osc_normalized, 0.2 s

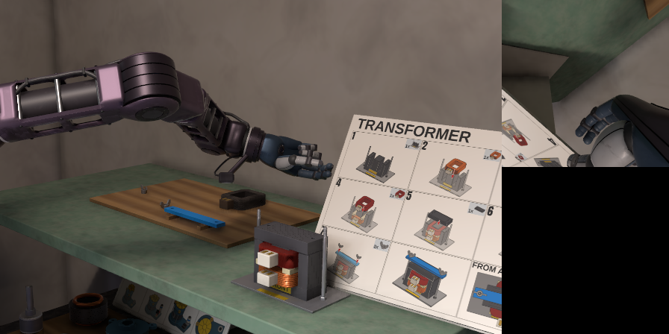R 667 -296 175, 37 -93 6, 82 30 -48, 20, tips 13 23 105, 20 56 105, 5 55 105, -8 34 55, -17 33 50. Base. Camera -73 -1319 454, 49 84 -22, 87 -50 1

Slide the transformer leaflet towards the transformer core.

[0.013, -0.022, 0.002, 0.000, 0.000, 0.000, 0.53, 0.000, 0.010, 0.000, 0.000, 0.000, 0.000, 0.000, 0.000, 0.000, 0.000, 0.000, 0.000, 0.000, 0.000, 0.000, 0.000, 0.000, 0.000]
